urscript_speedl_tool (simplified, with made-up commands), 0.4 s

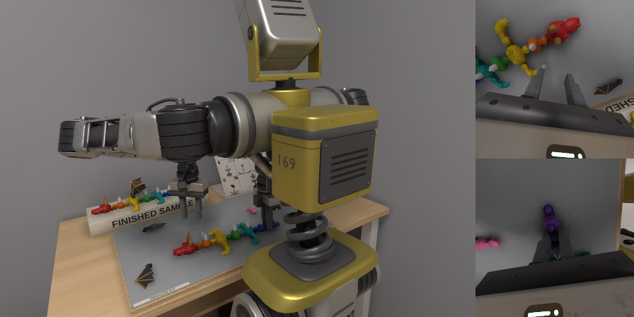R 82 484 849, 0 100 -1, 41 -1 -91, 16. L -167 412 797, 0 100 0, -97 0 25, 38. Base. Camera 516, -1 27 96, 100 4 0

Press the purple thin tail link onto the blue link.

right: speedl(in_tool([0.000, -0.001, 0.028, 0.00, 0.00, 0.00]), a=5)
right: rq_move(255)
left: speedl(in_tool([0.000, 0.000, 0.000, 0.00, 0.00, 0.00]), a=5)
left: rq_move(166)
set_base([0.000, 0.000, 0.000])
